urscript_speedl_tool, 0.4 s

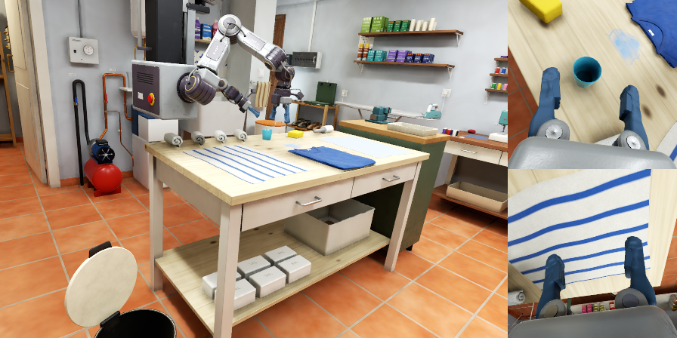R 121 177 1281, 0 100 0, 65 0 -76, 72. L 40 230 1766, 82 57 -2, -3 0 -100, 72. Base. Camera 1168, 3 30 95, 100 -9 0

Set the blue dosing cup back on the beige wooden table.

halt
